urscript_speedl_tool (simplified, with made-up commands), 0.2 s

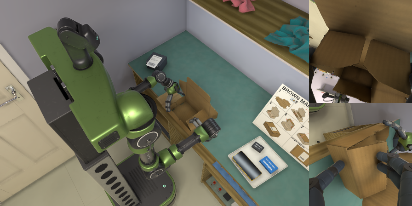R 103 1274 696, -37 62 69, -30 -78 55, 59, tips 0 -39 146, 12 37 146, -12 38 146. L 16 1322 887, 25 74 -63, 79 22 57, 126, tips 0 91 134, 12 -84 140, -12 -84 140. Base. Camera 2121, -9 82 57, 99 11 0

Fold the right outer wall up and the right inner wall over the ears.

right: speedl(in_tool([0.000, -0.022, 0.043, 0.58, 0.08, -0.06]), a=5)
right: rq_move(133)
right: set_thumb([0.000, 0.000, 0.000])
right: set_index([0.000, 0.000, 0.000])
right: set_middle([0.000, 0.000, 0.000])
left: speedl(in_tool([0.000, 0.000, 0.000, 0.00, 0.00, 0.00]), a=5)
left: rq_move(0)
left: set_thumb([0.000, 0.000, 0.000])
left: set_index([0.000, 0.000, 0.000])
left: set_middle([0.000, 0.000, 0.000])
set_base([0.000, 0.000, 0.00])
